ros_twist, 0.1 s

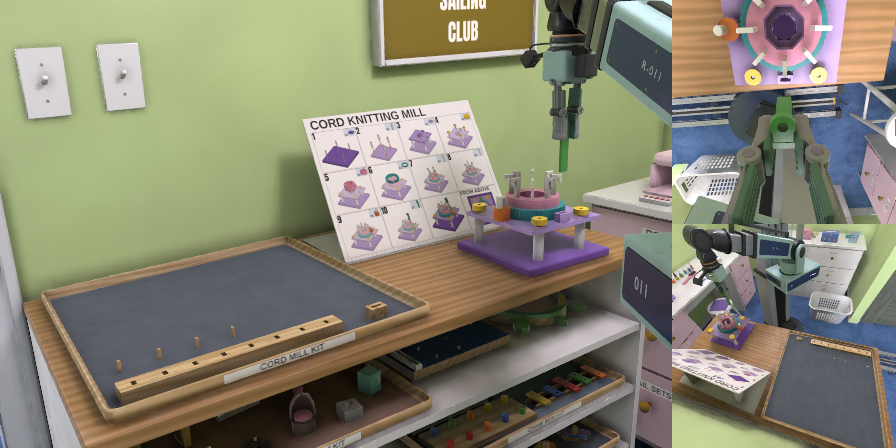R 104 -496 245, 0 0 -100, -86 -51 0, 15. Base. Camera 471 619 421, 3 -96 -28, -100 -2 -5

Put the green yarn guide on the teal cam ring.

twist: {linear: {x: 0.000, y: 0.001, z: -0.168}, angular: {x: 0.00, y: 0.00, z: 0.00}}
gripper: {position: 0.001}
cmd_vel: {linear: {x: 0.000, y: 0.000}, angular: {z: 0.00}}
